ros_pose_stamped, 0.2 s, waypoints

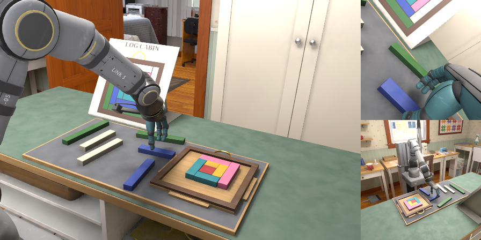R 527 -58 54, 0 -1 -100, 99 12 0, 44, tips 13 11 105, 18 67 106, 4 68 105. Base. Camera -163 -468 466, 82 40 -39, 45 -89 4
pose: {position: {x: 0.5267, y: -0.0578, z: 0.0537}, orientation: {x: 0.663, y: 0.749, z: -0.001, w: 0.003}}
gripper: {position: 0.0435}
thumb: {thumb_x: 0.0129, thumb_y: 0.0114, thumb_z: 0.1048}
index: {index_x: 0.0181, index_y: 0.0674, index_z: 0.1057}
middle: {middle_x: 0.0039, middle_y: 0.0678, middle_z: 0.1052}
base: {forward: 0.0000, left: 0.0000, turn_left: 0.000}

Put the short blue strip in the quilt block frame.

pose: {position: {x: 0.5266, y: -0.0583, z: 0.0481}, orientation: {x: 0.663, y: 0.749, z: 0.001, w: -0.002}}
gripper: {position: 0.0381}
thumb: {thumb_x: 0.0129, thumb_y: 0.0165, thumb_z: 0.1048}
index: {index_x: 0.0181, index_y: 0.0624, index_z: 0.1057}
middle: {middle_x: 0.0039, middle_y: 0.0628, middle_z: 0.1052}
base: {forward: 0.0001, left: 0.0000, turn_left: 0.000}
